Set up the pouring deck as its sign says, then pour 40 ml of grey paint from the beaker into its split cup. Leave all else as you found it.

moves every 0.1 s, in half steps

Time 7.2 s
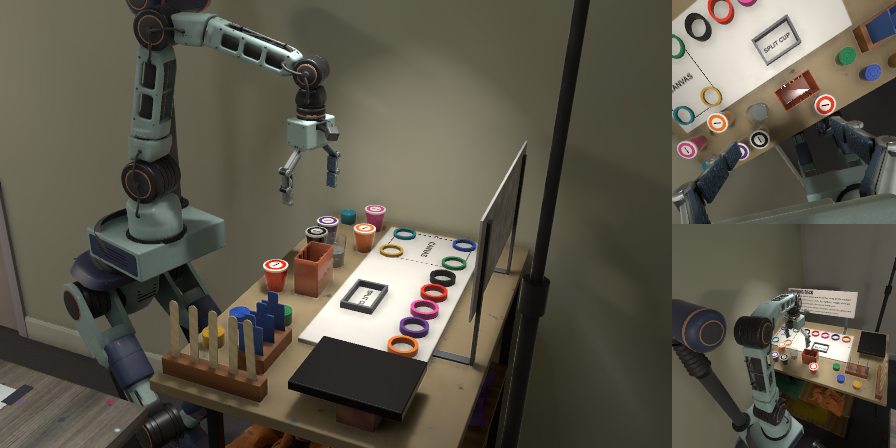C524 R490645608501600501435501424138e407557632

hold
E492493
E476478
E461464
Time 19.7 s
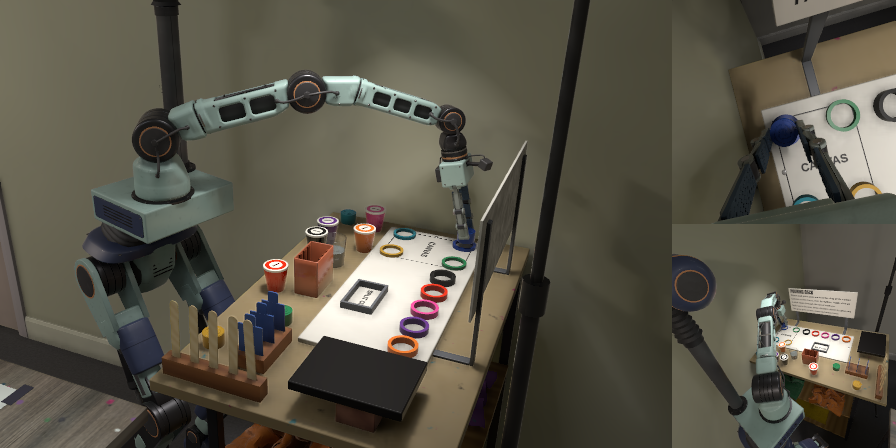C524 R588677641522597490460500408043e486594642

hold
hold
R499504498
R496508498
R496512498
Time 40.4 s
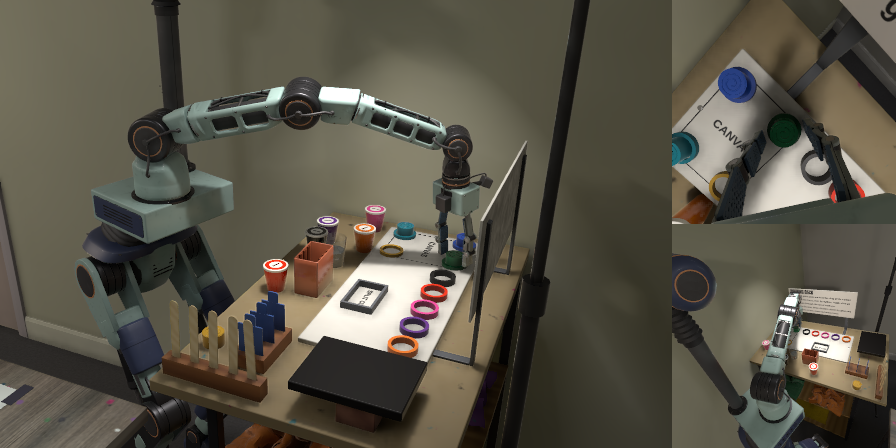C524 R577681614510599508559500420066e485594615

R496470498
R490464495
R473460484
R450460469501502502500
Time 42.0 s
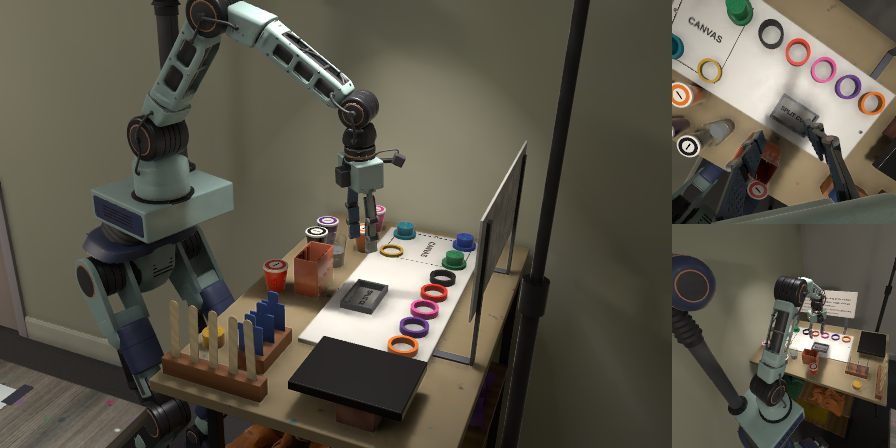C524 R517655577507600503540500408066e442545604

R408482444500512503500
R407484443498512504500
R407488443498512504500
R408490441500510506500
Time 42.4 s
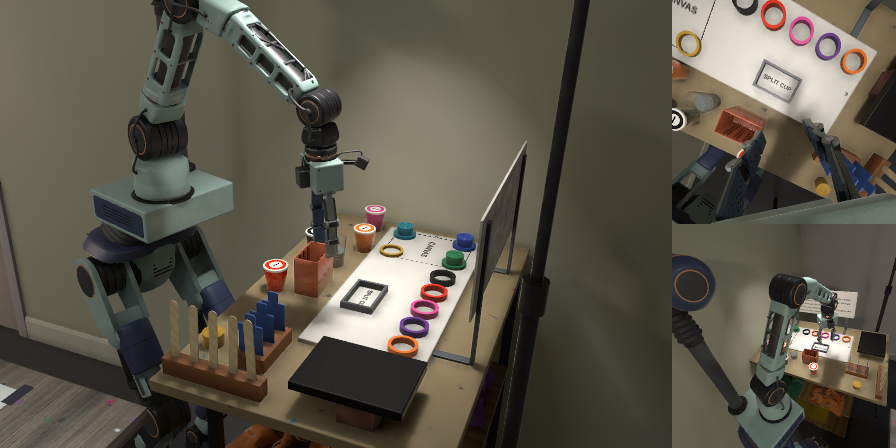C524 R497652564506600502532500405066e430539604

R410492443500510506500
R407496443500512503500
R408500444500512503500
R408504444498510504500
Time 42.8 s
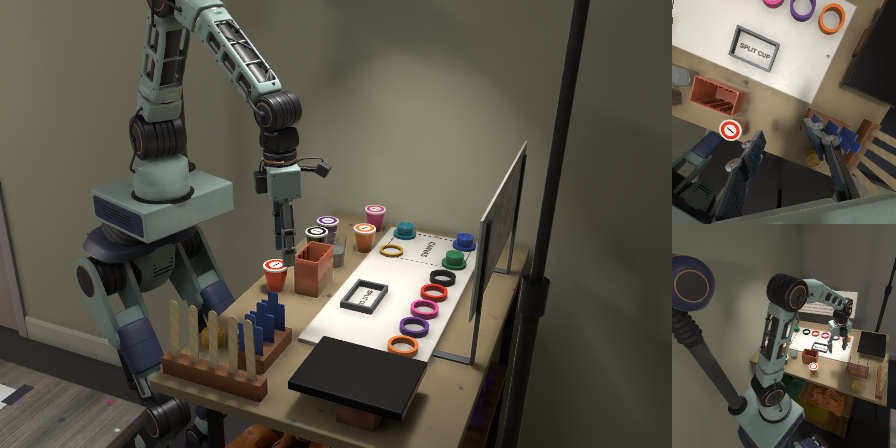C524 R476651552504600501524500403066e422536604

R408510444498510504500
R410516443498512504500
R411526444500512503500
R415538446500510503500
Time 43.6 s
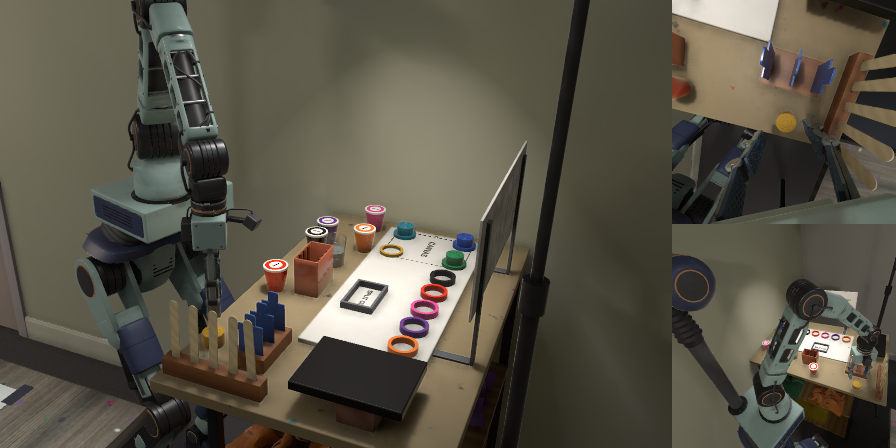C524 R445670532500600500512500401066e417540592

R490550495
R496534498
R500518500
R500506500
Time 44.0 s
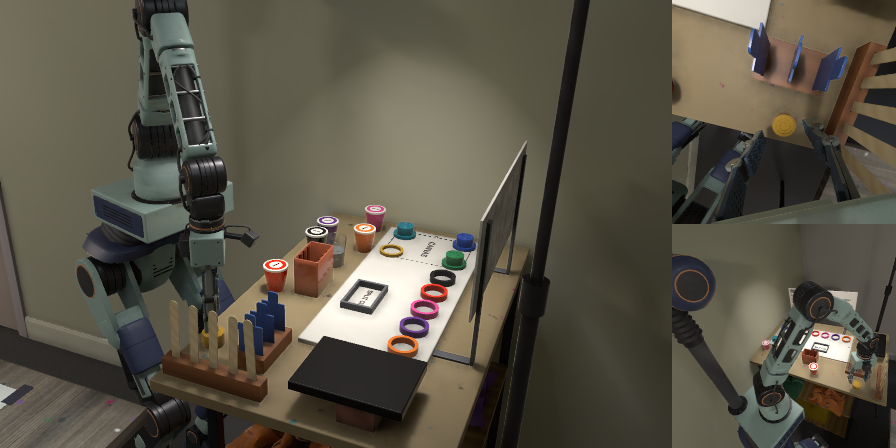C524 R445676532500600500511500401066e419543587

hold
hold
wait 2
R500510500
R500522500
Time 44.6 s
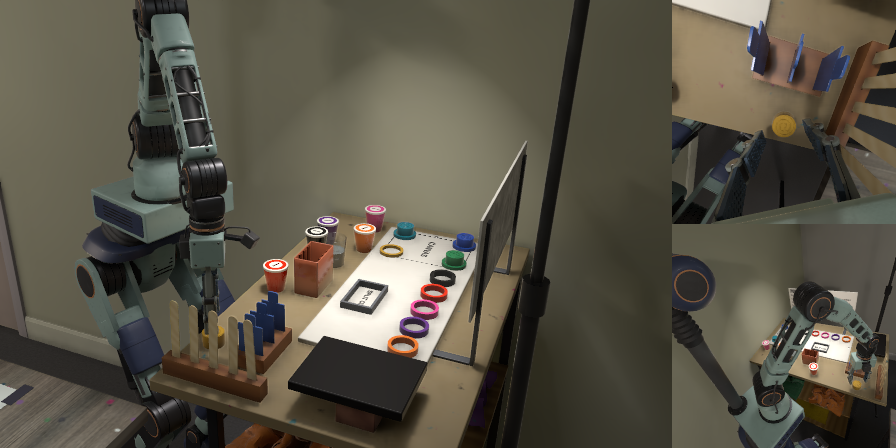C524 R445677532500600500511500401066e419544587

R500536500
R501540502
R501534502
R500522500
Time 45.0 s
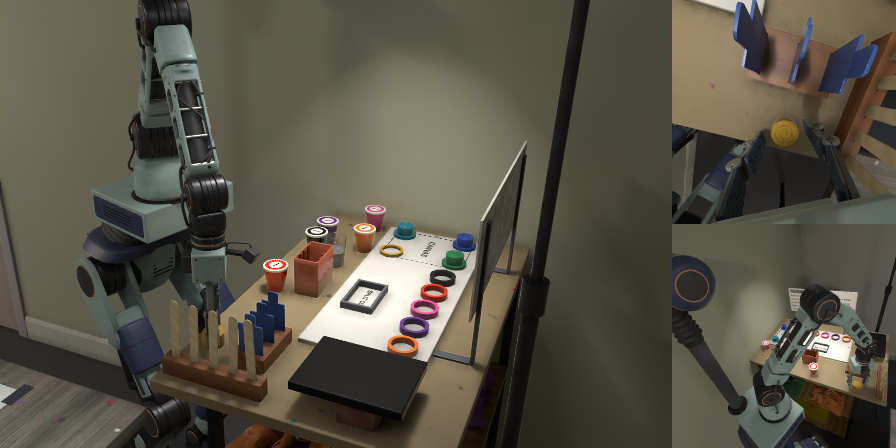C524 R445685532500600500511500401066e421547583

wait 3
R500500500
hold
hold
R500500500502500499467
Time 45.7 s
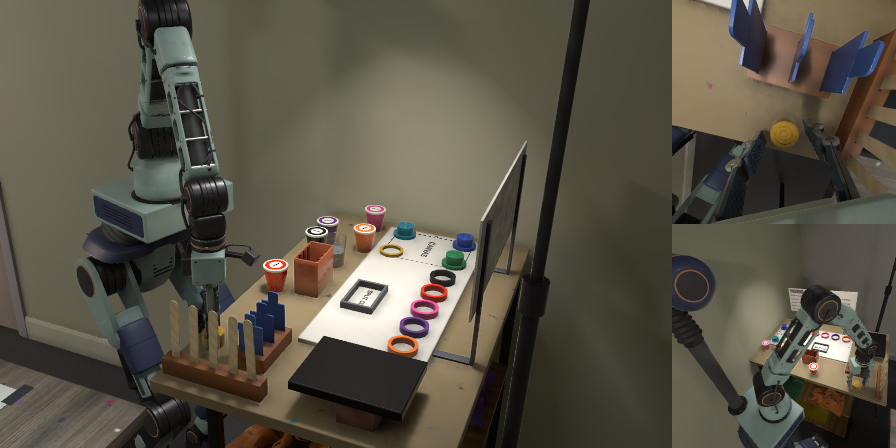C524 R445686532500600500511500401066e421548582

hold
hold
hold
hold
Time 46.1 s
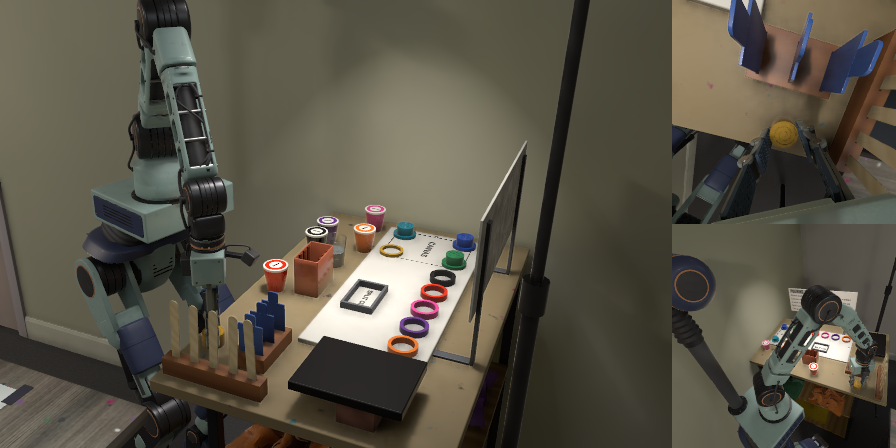C524 R445686532500600500511500401043e421548582

hold
R500492500
R500480500
R507458505
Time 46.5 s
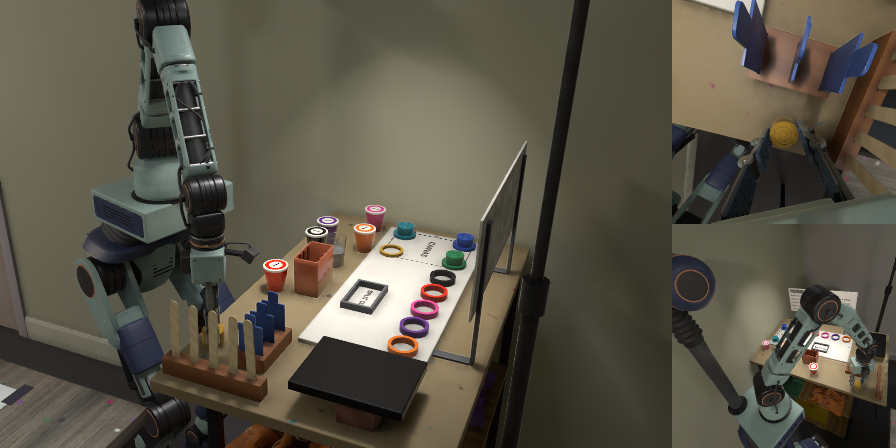C524 R445684532500600500511500401042e420547583

R514436514
R529424531
R544424546
R558434559
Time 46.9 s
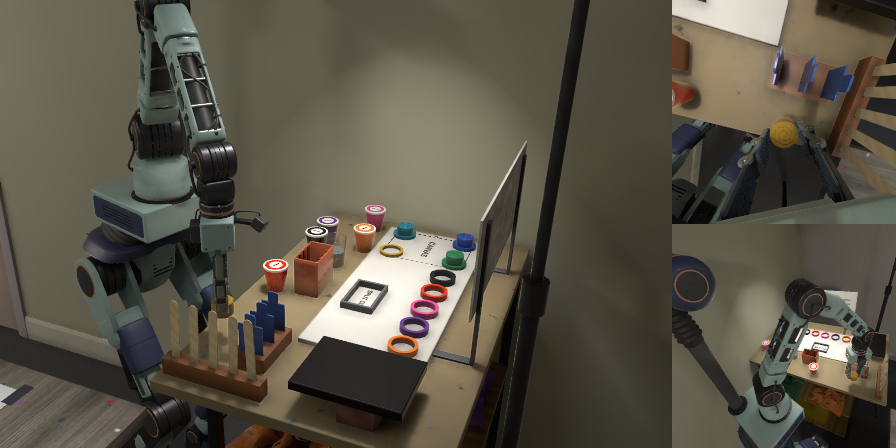C524 R451669538501600500511500401042e418540594

R567444567
R569456572500500500500
R572464573
R573470574
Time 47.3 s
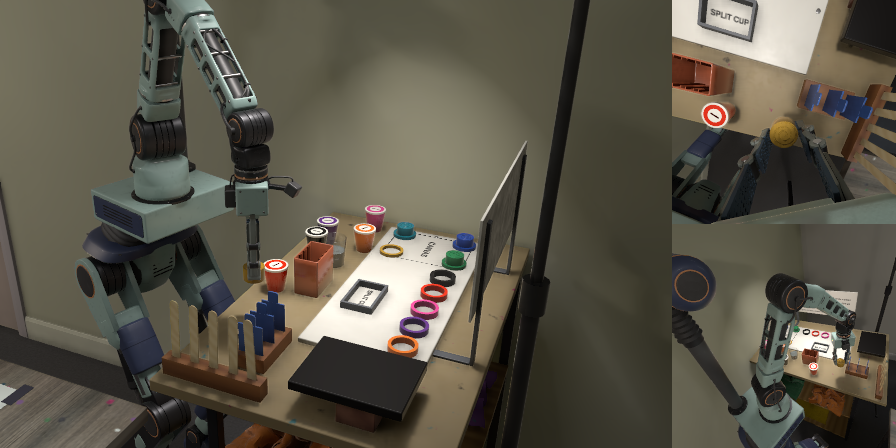C524 R465658553500600499511499401042e419535606

R575476576
R577480579
R577484579
R577488576
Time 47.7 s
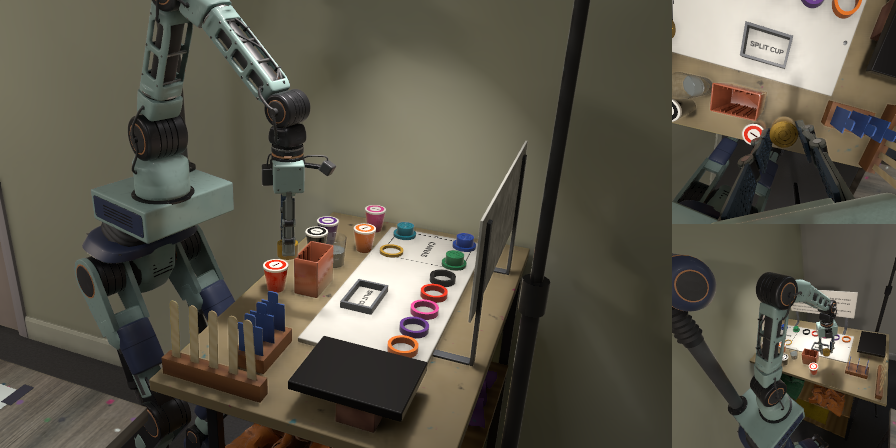C524 R481654570500600499511499401042e422534612

R577492579
R577498579
R577500579
R576502577
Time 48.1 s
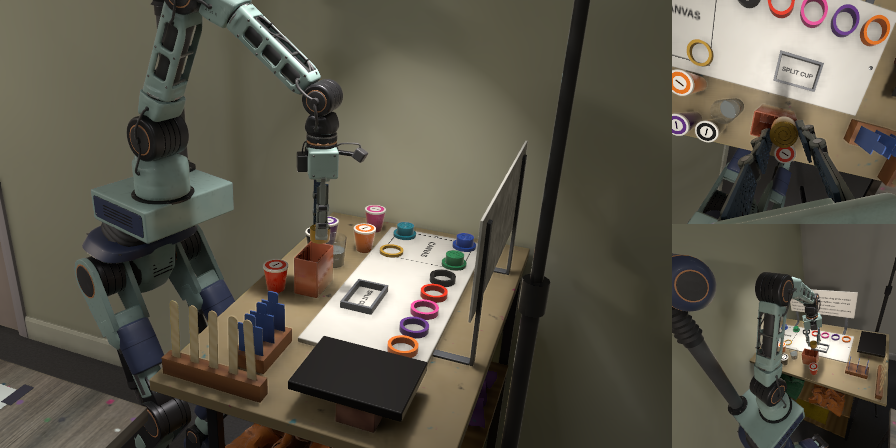C524 R498653587500600500511500401042e429536614

R577506579
R576510577
R577514576
R576518577
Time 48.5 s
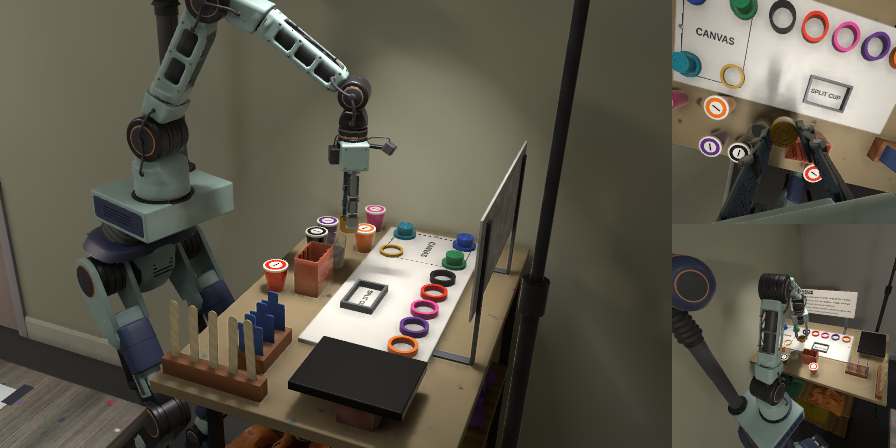C524 R515655604500600500511500401042e440540616

R576522577
R575528576
R572536573
R565548568
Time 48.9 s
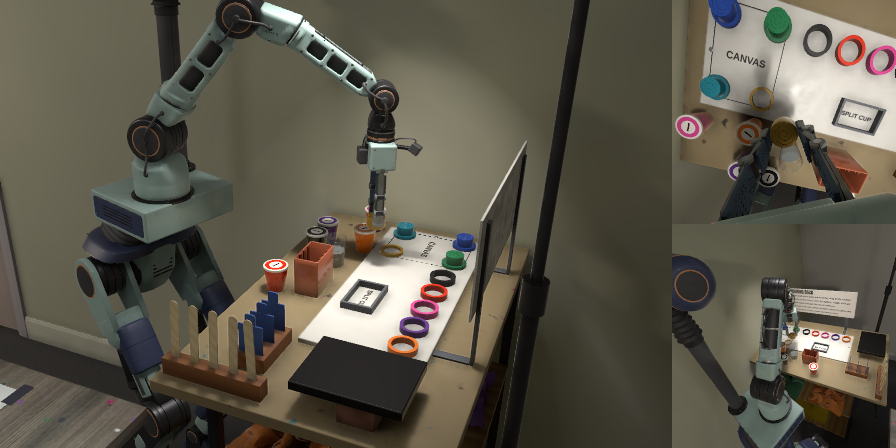C524 R531661621499600500511500401042e455548619

R556556557
R542560543
R526558525
R513548512
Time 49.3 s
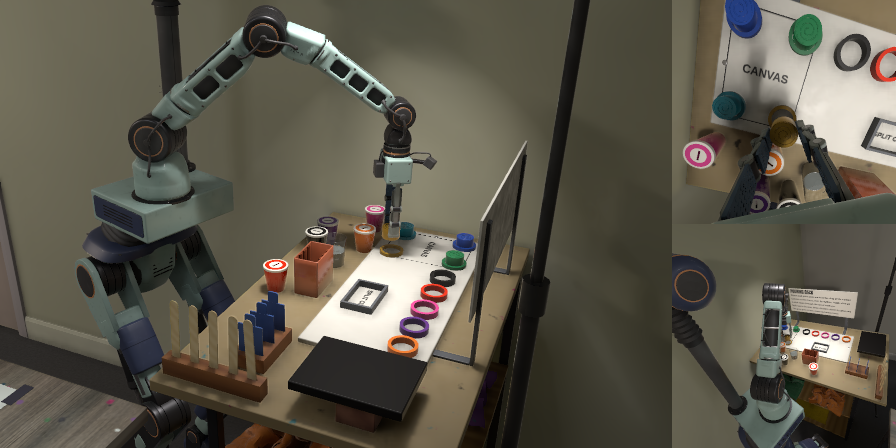C524 R540672630499600500511500401042e466558623

R504534505
R502518499
hold
hold
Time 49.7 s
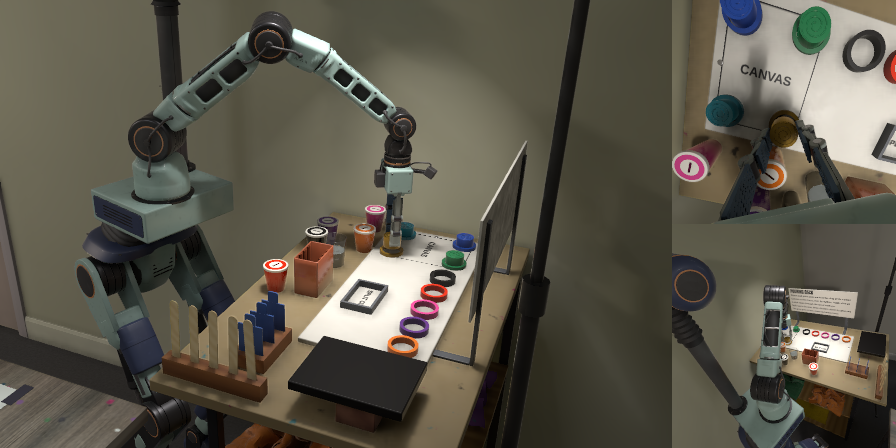C524 R541678631500600500512500401042e468560623

hold
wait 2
R500502500
R499506498
R499510498
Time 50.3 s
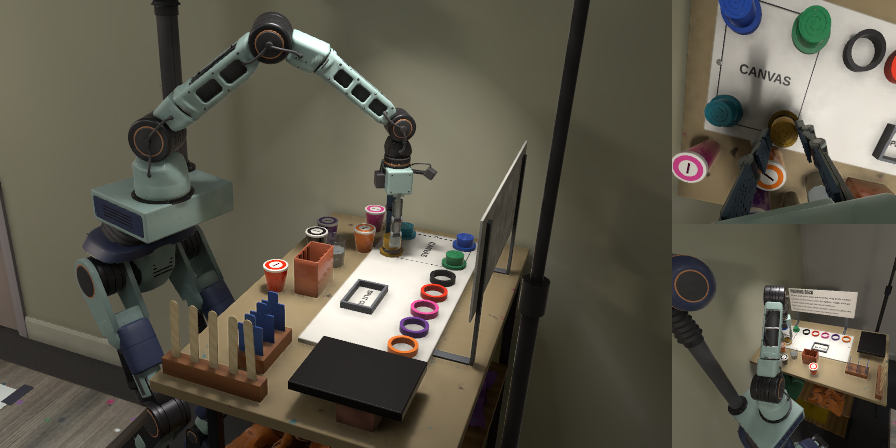C524 R541679631500600501511500401042e468560623

R499512498
R500510500
R500510500
R500510500
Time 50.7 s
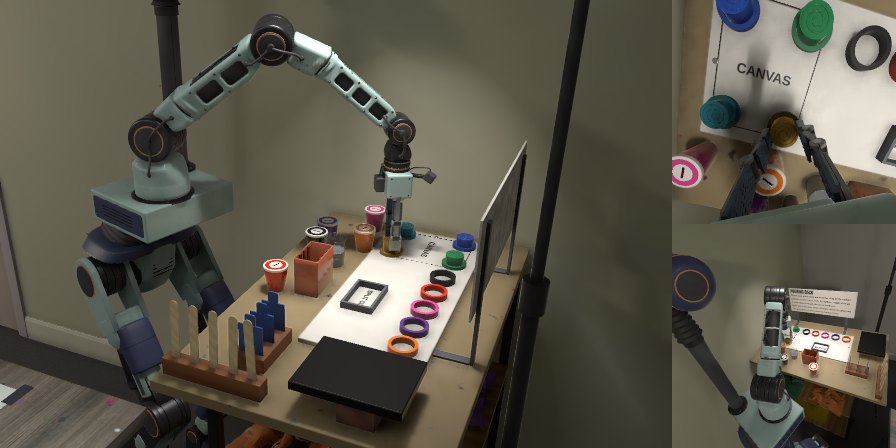C524 R541681630500600500511500401042e469561622

R500510500
R500508500
hold
hold
R500500500500500500535
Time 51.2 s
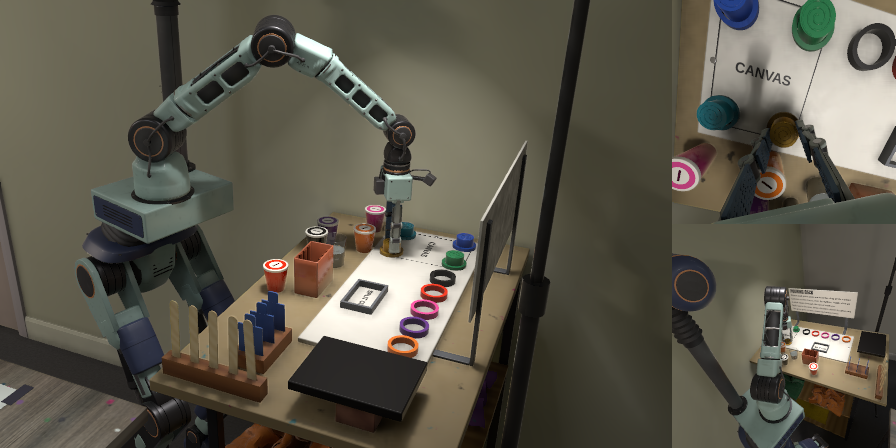C524 R541683630500600501511501401042e469562622

hold
hold
hold
hold
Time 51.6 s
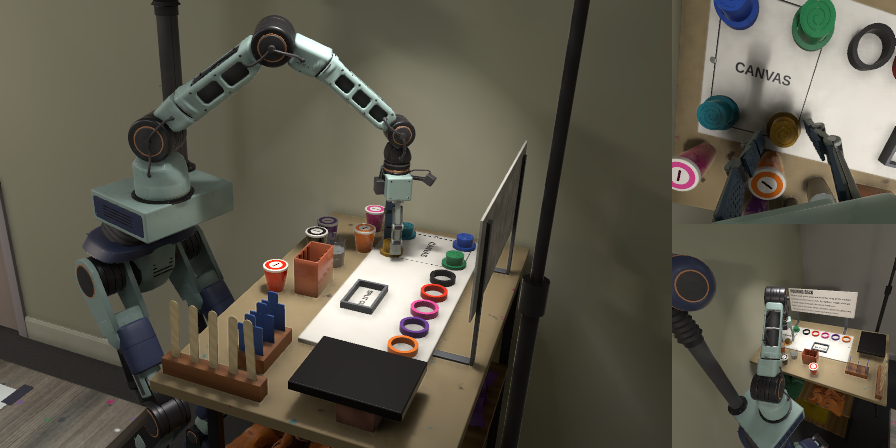C524 R541683630500600501511501401076e469562622

hold
R500498500
R500488500
R500472503
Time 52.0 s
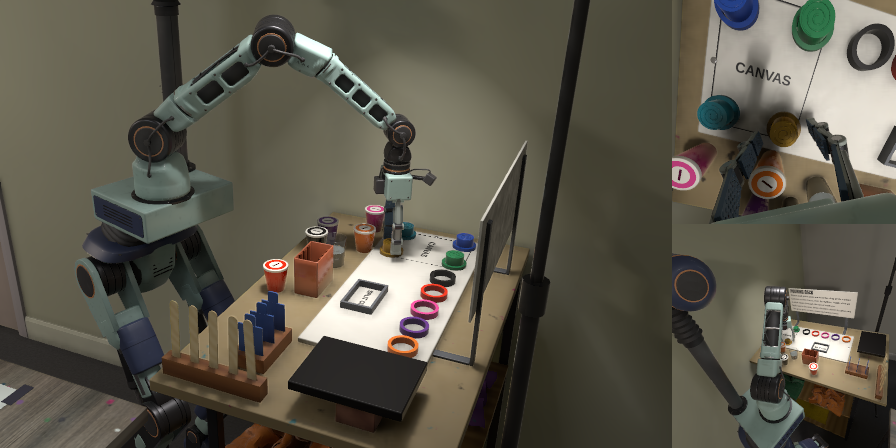C524 R541682630500600501512501401078e469562622

R498452510
R495438522500500497500
R489436552500500494500
R482444581502500493500
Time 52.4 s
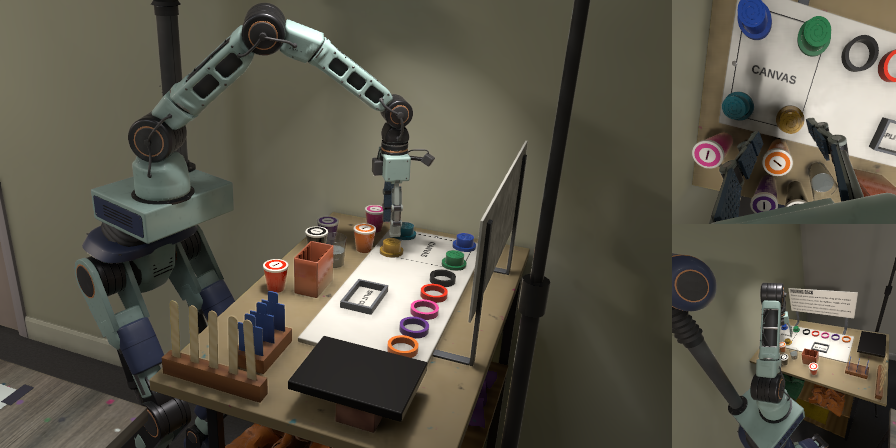C524 R540672634502600501511501401077e463555625

R480460601501500492500
R480474603501500492500
R480486601501500492500
R481496595501500492500
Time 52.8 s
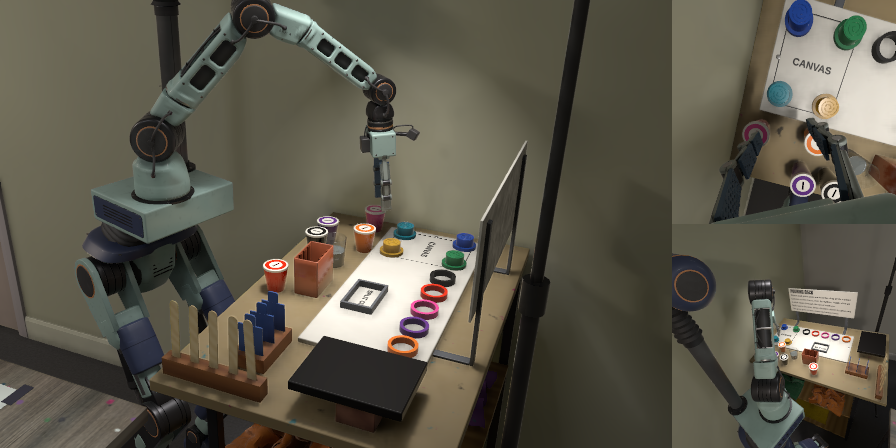C524 R535663658509600501511500401077e457549635

R484508577500500494500
R488520557
R493524532502500499500
R499520511
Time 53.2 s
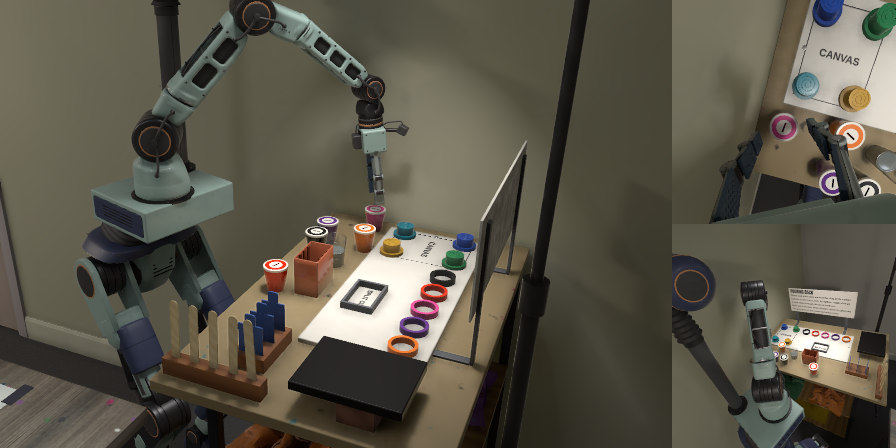C524 R532667671512599501511500401077e456549641

R500512500
hold
hold
hold
hold
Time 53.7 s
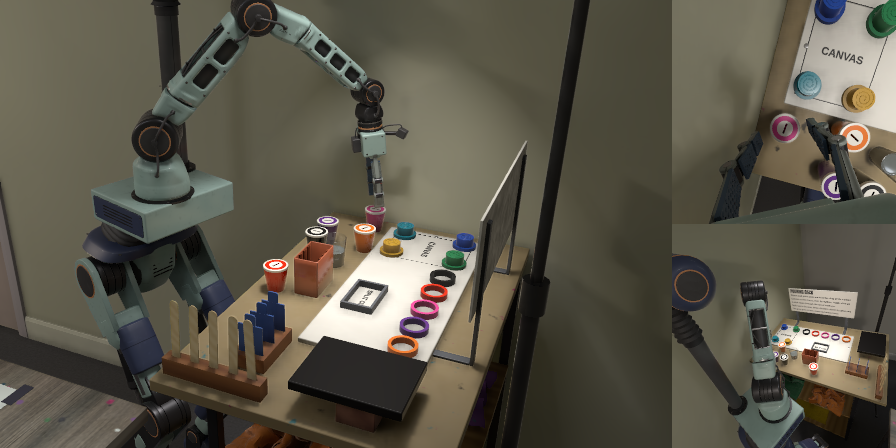C524 R532668671512599502511500401078e457549641

R500510500
R500522500
R499534498
R499540498
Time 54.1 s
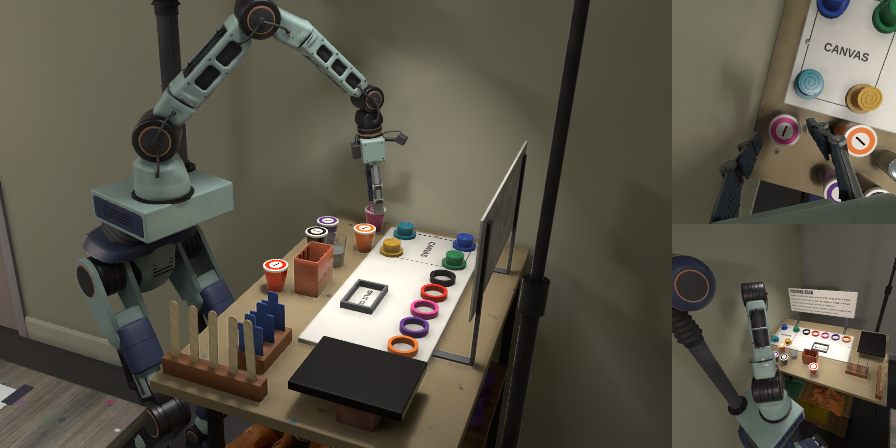C524 R532673671512599502511500401077e459551641

R500534500
R500520500
R500508500
R500502500
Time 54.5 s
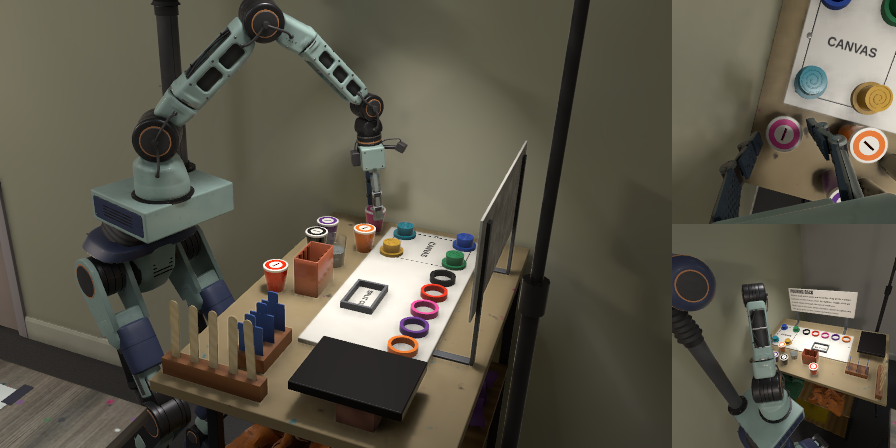C524 R532677671512599502511500401078e461553642

hold
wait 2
R500500500500500500469
hold
hold
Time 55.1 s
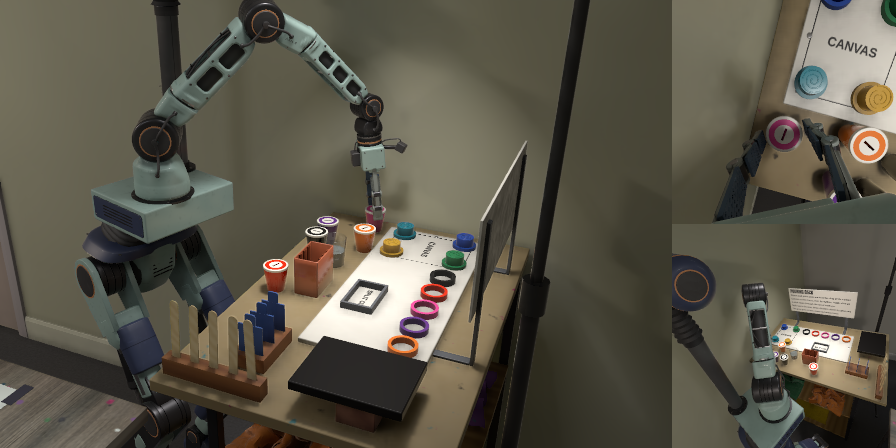C524 R532677671512599502511500401059e461553642

hold
hold
hold
R500492500
R500478500
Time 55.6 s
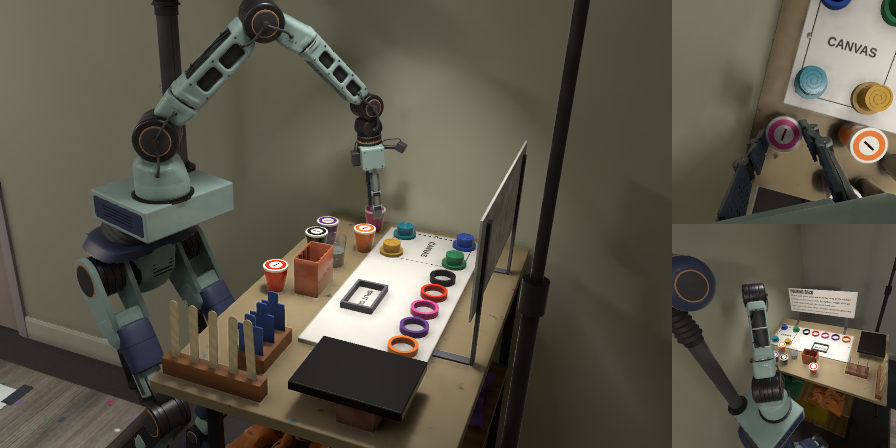C524 R532677671512599502511500401053e461553642

R501456492
R505434478
R508422457
R511426433
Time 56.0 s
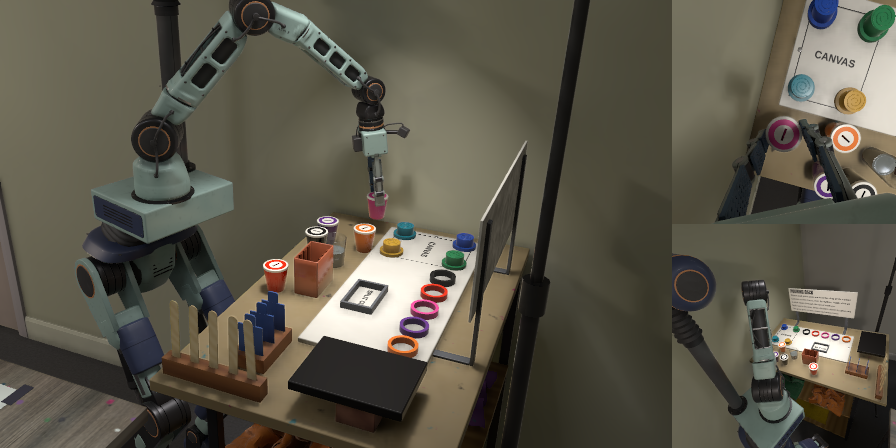C524 R533666667513599502511500401053e455548638

R514442412
R520458399
R520472394
R519482392
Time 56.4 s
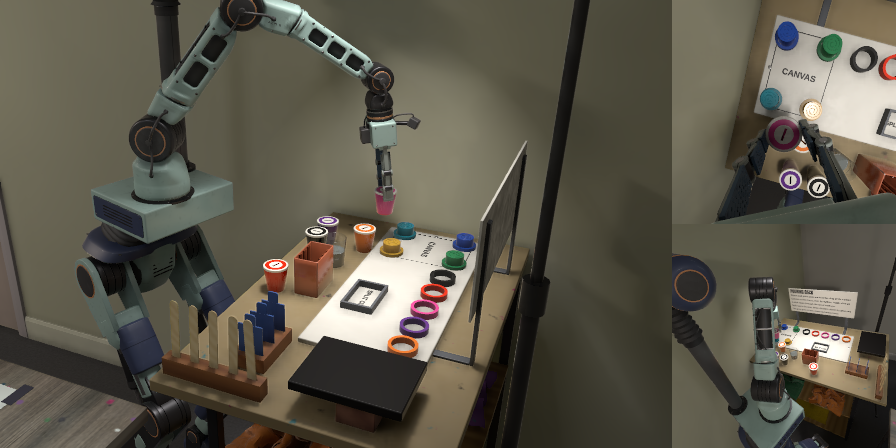C524 R537654645512599502511501401053e452545629

R519488389
R519496389
R520500391
R520504391
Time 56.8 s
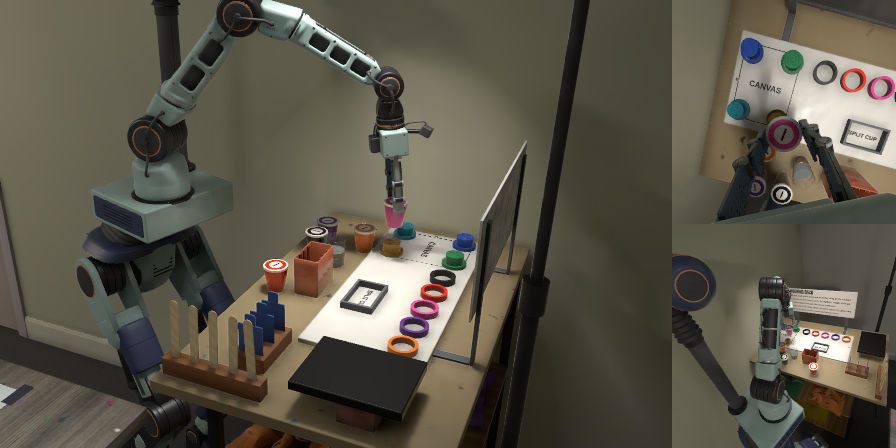C524 R541653621512599502512501401053e453547620

R519508389
R519510392
R519512392
R519516392
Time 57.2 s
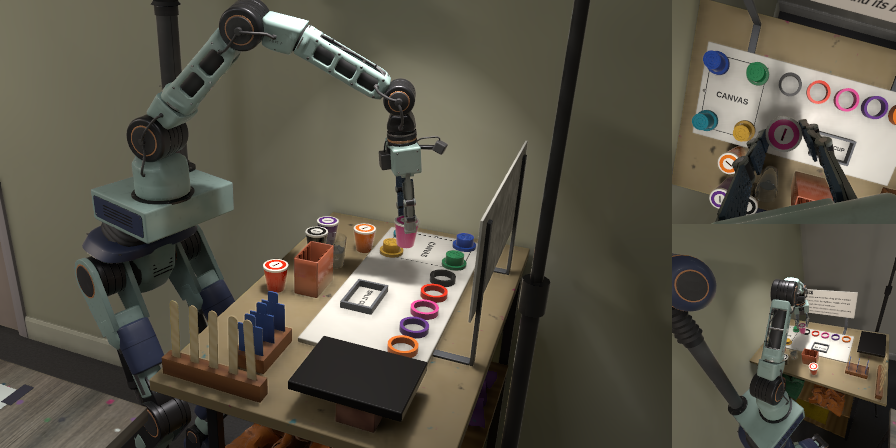C524 R545655598512599502511501401053e456553609

R519520389
R520524394
R518526398
R518528401
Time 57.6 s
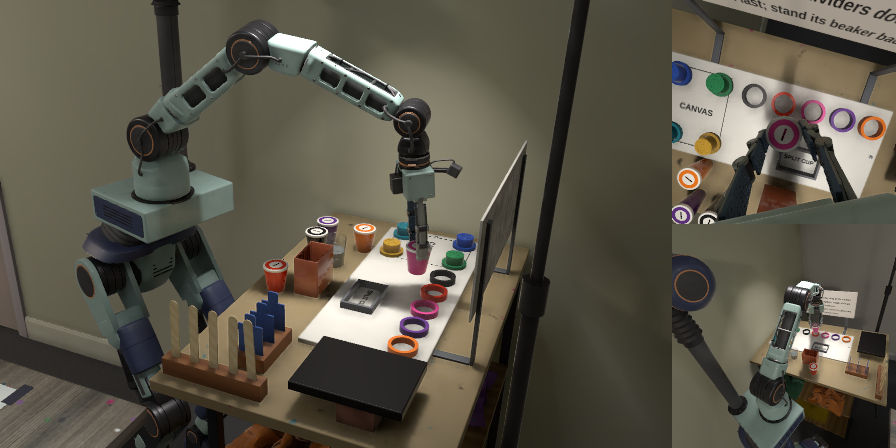C524 R550660575512599502512501401053e462563598

R515528416
R511530436
R506528461
R503524482
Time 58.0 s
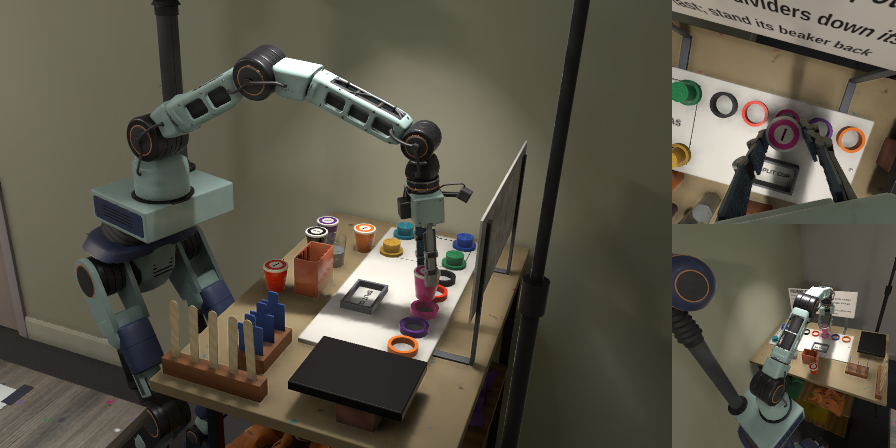C524 R552666560512599502511501401053e465573591

R502514496
hold
R500502503
hold
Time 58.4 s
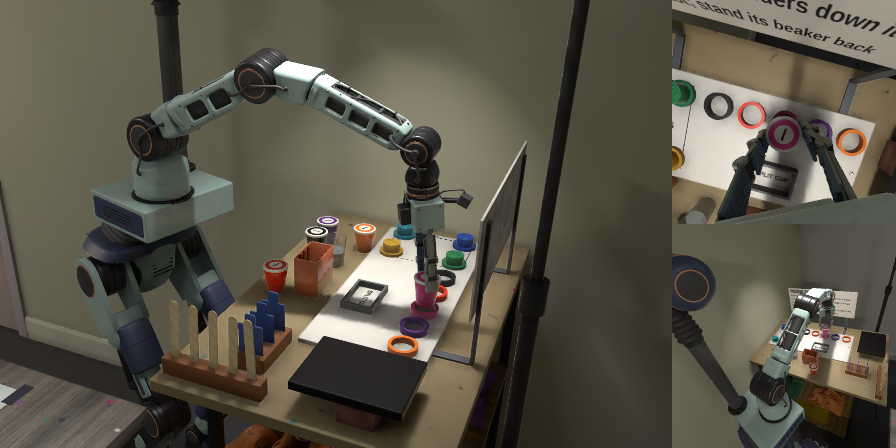C524 R552668559513599502511500401053e466574591

hold
hold
R500502500
R500506500
R500510500
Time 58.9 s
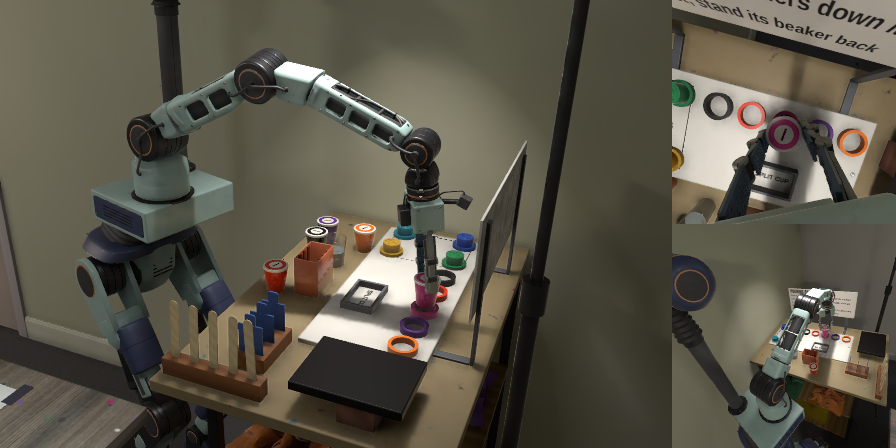C524 R552669560513599502511500401053e466574591

R500510500
R498510501
R498510501
R500512500
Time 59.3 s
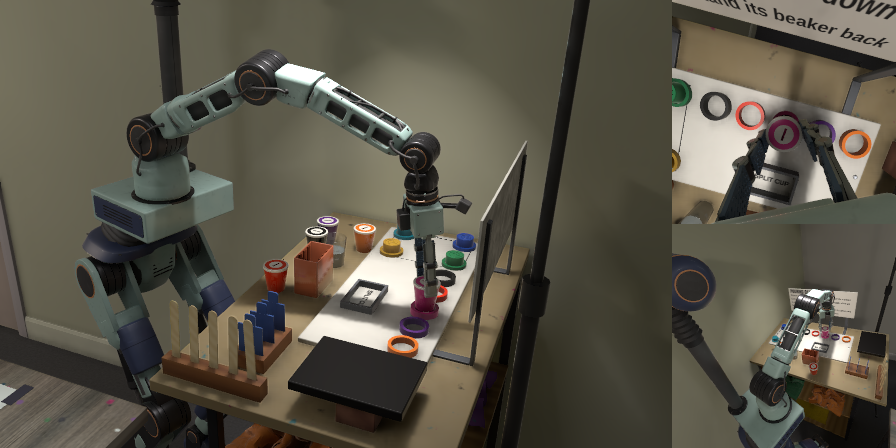C524 R552672560513599502511500401053e466575591

R500512500
R500510500
R500510500
R500508500
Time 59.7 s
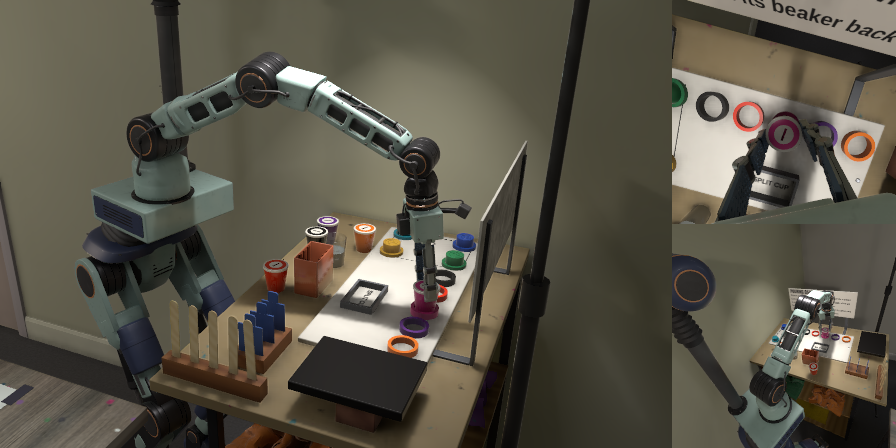C524 R552674560513599502511500401053e467576590

R500504500
hold
hold
R500502500500500500524
hold
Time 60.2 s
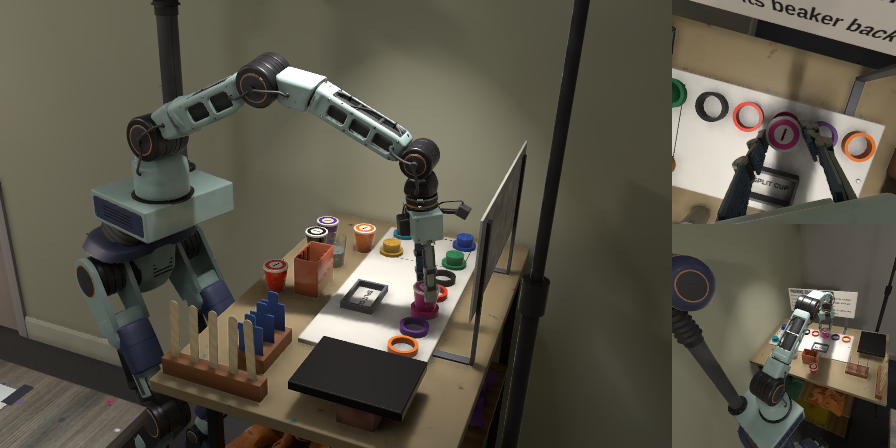C524 R552674560513599502511500401056e467576590

hold
hold
hold
hold
R500492500
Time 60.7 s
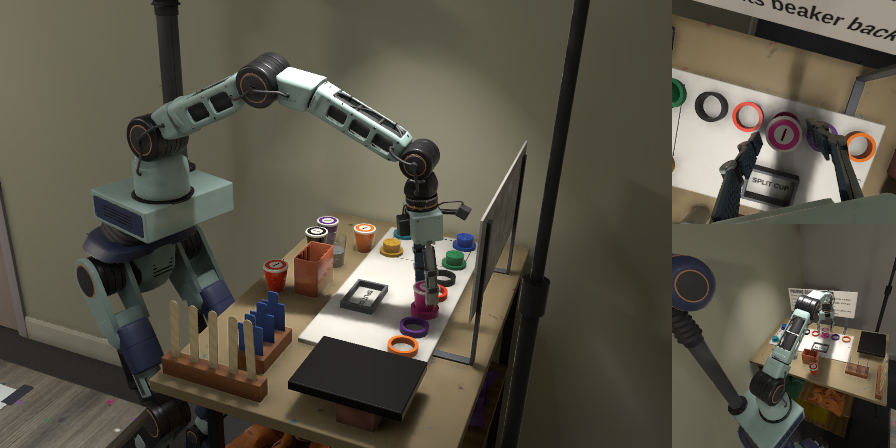C524 R552675560513599502511500401078e467576590

R500478500
R497462505
R490450513500502500500
R476448531501510502500
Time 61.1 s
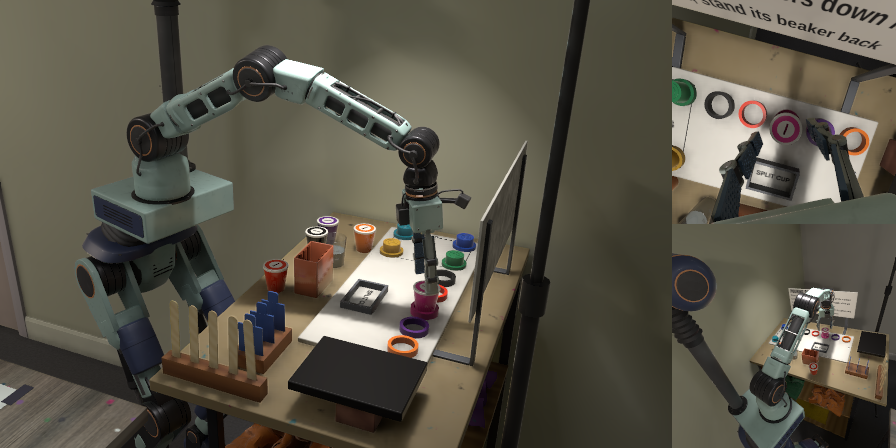C524 R551668561513599501511500401078e465572592

R457456555500524503500
R443466572500534503500
R438474579501542504500
R437482577502546506500
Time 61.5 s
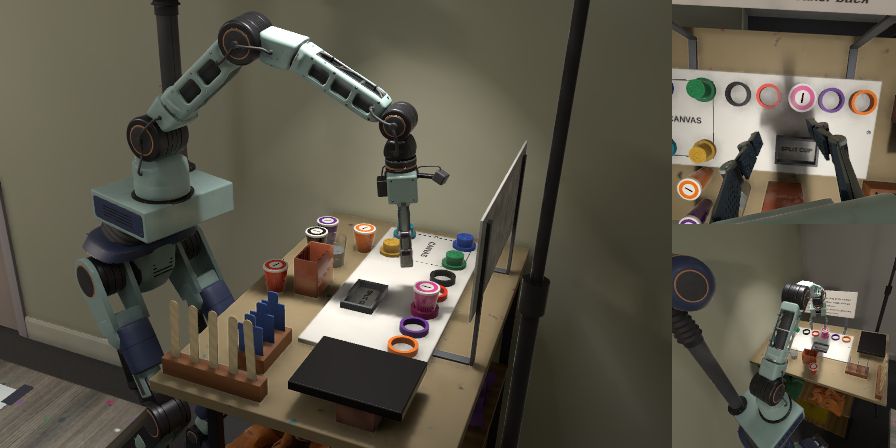C524 R540660575512599499487500401078e456556602

R437488577502548506500
R437490580502548506500
R437492580502548506500
R437494577502548506500
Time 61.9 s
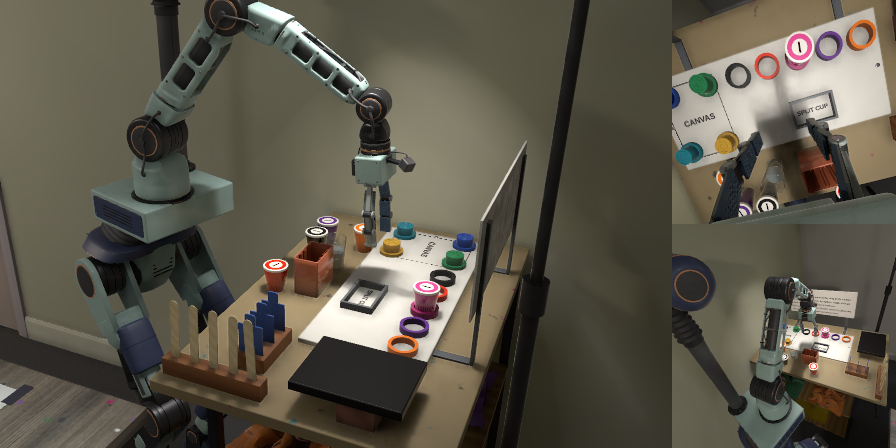C524 R527658592508600497453501412078e448545615

R437498577502548506500
R438500579504546505500
R438502579504548505500
R437504580504548505500
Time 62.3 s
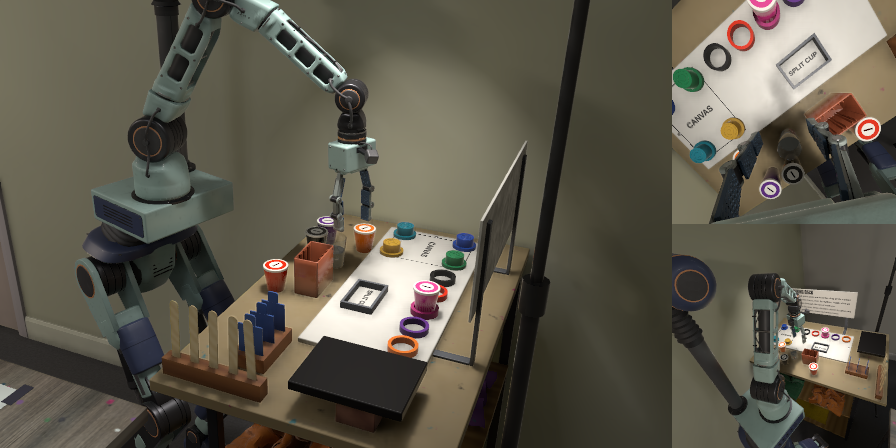C524 R515657607504600497428501431078e439538625

R438508579504548505500
R440514577505546503500
R441520576505542503500
R448526565504532502500
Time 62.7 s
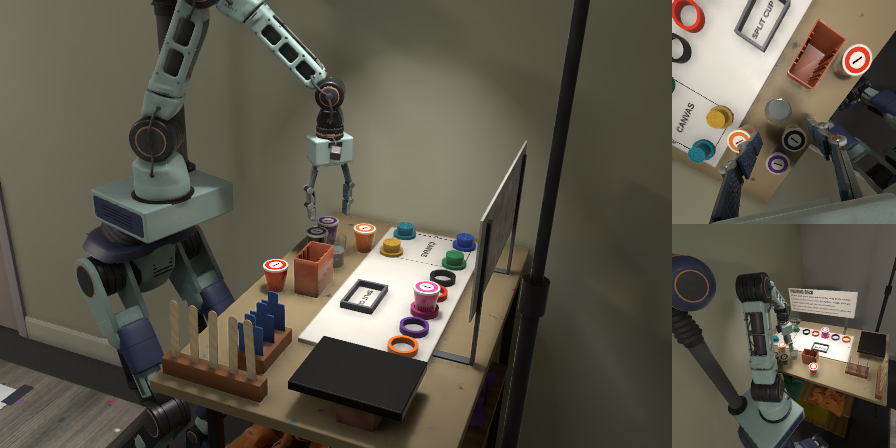C524 R500660626501600499407501463078e432534631

R459532551501520502500
R473532533501510502500
R489528515
R498518504
